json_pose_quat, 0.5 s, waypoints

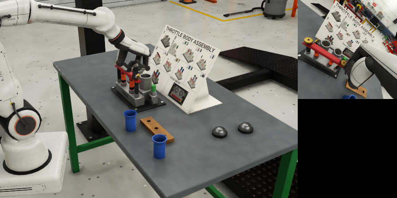R 472 263 164, 0 0 -100, 92 40 0, 0, tips 30 62 114, 25 66 176, 8 62 105, -14 57 94, -31 55 85. Base. Camera 401 -1045 764, 9 87 -48, 99 -10 0
{"arm": {"position": [0.472, 0.263, 0.164], "rotation": [0.003, 0.550, 0.835, -0.001], "gripper": 0.000, "thumb": [0.030, 0.062, 0.114], "index": [0.025, 0.066, 0.176], "middle": [0.008, 0.062, 0.105], "ring": [-0.014, 0.057, 0.094], "little": [-0.031, 0.055, 0.085]}, "base": [0.000, 0.000, 0.000]}

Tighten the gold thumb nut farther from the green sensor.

{"arm": {"position": [0.472, 0.260, 0.185], "rotation": [0.003, 0.550, 0.835, 0.000], "thumb": [0.030, 0.063, 0.114], "index": [0.024, 0.069, 0.177], "little": [-0.031, 0.055, 0.084]}}
